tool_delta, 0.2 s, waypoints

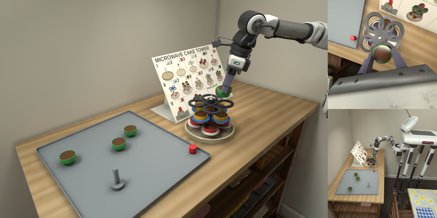R 212 288 725, -25 96 7, 29 0 96, 51. Base. Camera 482, -2 46 89, 100 4 0

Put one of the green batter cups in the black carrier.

R494507507500500500496 B500500500
